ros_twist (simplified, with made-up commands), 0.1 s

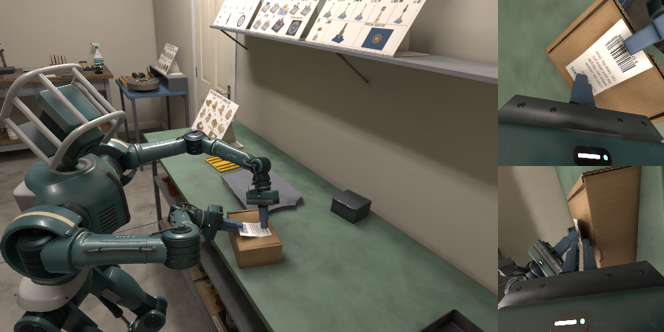R 502 65 102, 95 11 -31, -30 -4 -95, 9. L 593 87 96, 9 -44 -89, -76 54 -35, 0. Base. Camera 467 -809 781, 6 89 -45, 100 -5 4

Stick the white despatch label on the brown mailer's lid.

right_twist: {linear: {x: 0.000, y: 0.000, z: 0.000}, angular: {x: 0.00, y: 0.00, z: 0.00}}
right_gripper: {position: 0.014}
left_twist: {linear: {x: 0.000, y: 0.000, z: 0.000}, angular: {x: 0.00, y: 0.00, z: 0.00}}
left_gripper: {position: 0.000}
cmd_vel: {linear: {x: 0.000, y: 0.000}, angular: {z: 0.00}}
